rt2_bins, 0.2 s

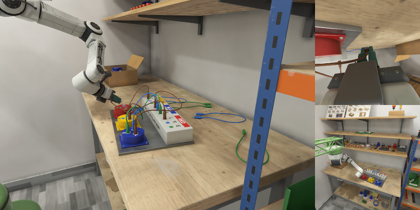R 728 20 50, 65 48 -59, -60 80 0, 11. Base. Camera 647 -1038 387, 26 91 -33, 96 -27 -1

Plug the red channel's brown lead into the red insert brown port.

0 116 128 137 112 148 166 255 128 128 128
